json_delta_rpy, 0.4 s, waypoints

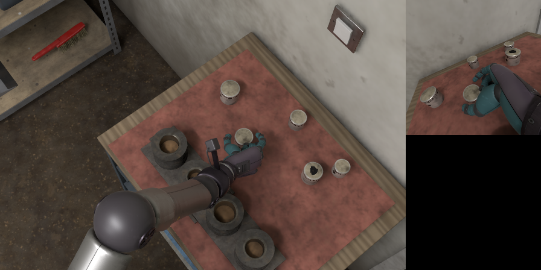R 712 273 60, 40 70 -59, 87 -50 0, 40, tips 15 9 125, 16 84 125, 6 44 74, -10 40 66, -21 39 60. Camera 344 -130 1329, 21 34 -92, 84 -54 -1

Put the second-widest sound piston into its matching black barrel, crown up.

{"arm": {"position": {"x": 0.4, "y": 0.5, "z": -10.6}, "rotation": {"roll": 0.0, "pitch": -0.1, "yaw": 0.0}, "grip": 0.31, "thumb": {"thumb_x": 0.0, "thumb_y": 6.5, "thumb_z": 0.0}, "index": {"index_x": 0.0, "index_y": -8.9, "index_z": 0.0}, "middle": {"middle_x": -0.1, "middle_y": 0.1, "middle_z": -0.3}, "ring": {"ring_x": -0.1, "ring_y": 0.0, "ring_z": 0.1}, "little": {"little_x": 0.2, "little_y": 0.0, "little_z": 0.5}}}
